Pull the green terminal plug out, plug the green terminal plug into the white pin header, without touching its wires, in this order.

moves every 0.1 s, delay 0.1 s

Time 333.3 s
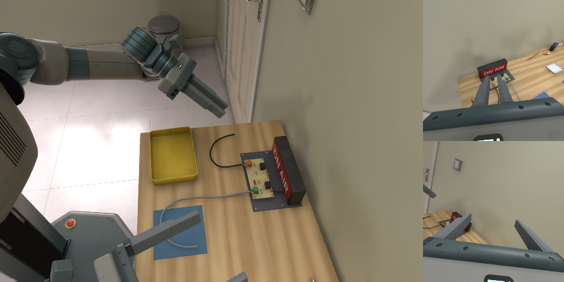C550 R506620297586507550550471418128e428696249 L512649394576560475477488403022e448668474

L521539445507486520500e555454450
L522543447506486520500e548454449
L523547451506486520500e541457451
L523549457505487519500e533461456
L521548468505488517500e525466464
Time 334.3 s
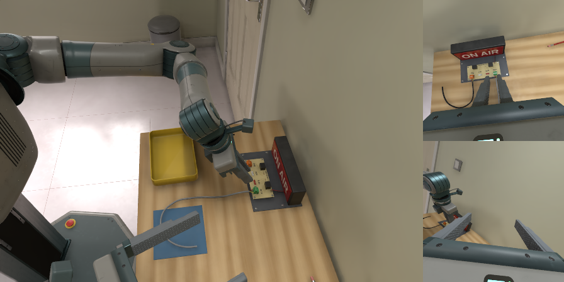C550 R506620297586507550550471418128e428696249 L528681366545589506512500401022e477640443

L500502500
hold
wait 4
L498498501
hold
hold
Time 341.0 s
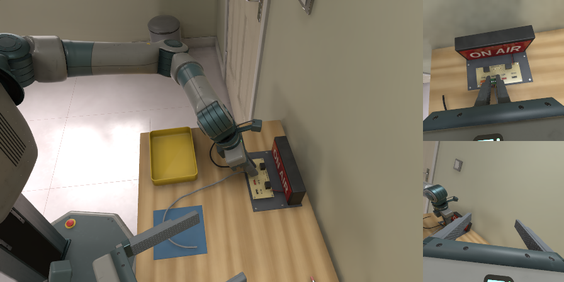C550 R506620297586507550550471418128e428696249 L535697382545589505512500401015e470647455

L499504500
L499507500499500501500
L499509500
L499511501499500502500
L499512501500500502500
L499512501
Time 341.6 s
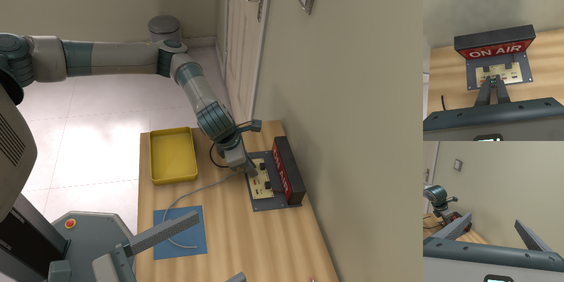C550 R505620297586507550550471418128e428696249 L535698382544589505512499401015e470648455

hold
hold
L499505501500500500500
L499501501
L499499501500500500500
L499498500500500500500
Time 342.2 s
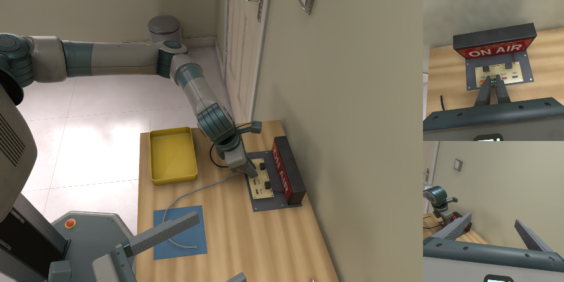C550 R506620296586507550550471418128e428696249 L535699382544589505512500401015e470648455

L499497500
hold
hold
L499498500500500500510
L499499500500500499507
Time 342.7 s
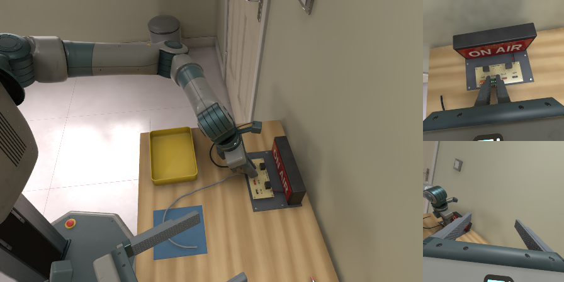C550 R506620297586507550550471418128e428696249 L535699382544590505512500401015e470648455

hold
hold
L499500501500500500500
hold
hold
hold
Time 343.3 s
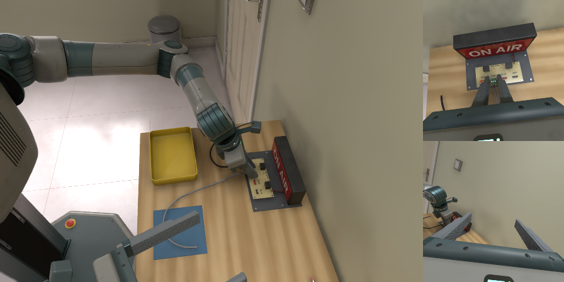C550 R506620297586507550550471418128e428696249 L535699382545589505512500401022e470648455

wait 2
L496492499
L491483499
L484469498
L479458498e505479502
L475450497e506475502
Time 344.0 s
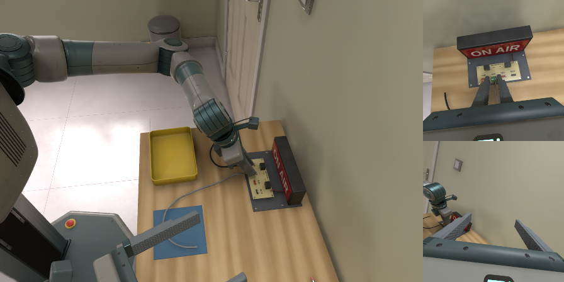C550 R506620297586507550550471418128e428696249 L532693382545589505512500401022e470646456

L474448497e507471500
L476454497e506470502
L481463498e505469503
L487476499e504475501
hold
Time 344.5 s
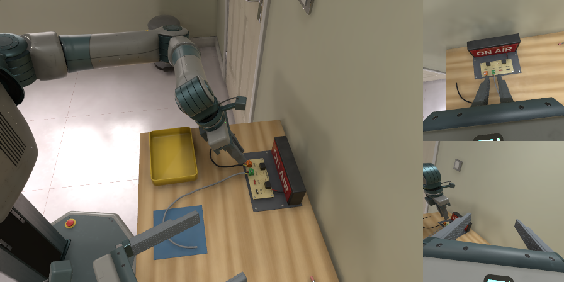C550 R506620297586507550550471418128e428696249 L523676380545589505512500401022e472636457

hold
hold
L499499501
hold
hold
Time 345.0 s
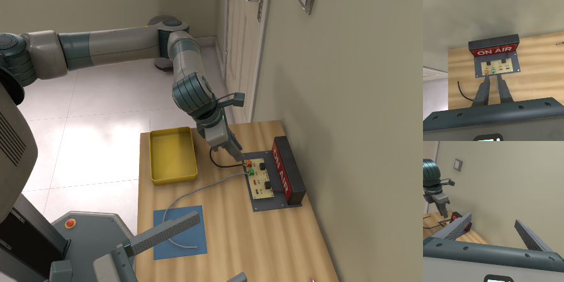C550 R506620297586507550550471418128e428696249 L522674380545589505512500401022e473632457

hold
hold
hold
hold
hold
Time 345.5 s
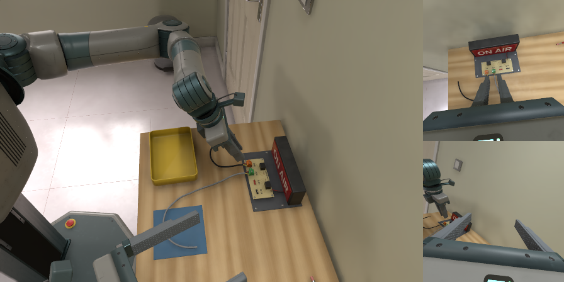C550 R506620297586507550550471418128e428696249 L522674380545589505512500401022e473632458

done
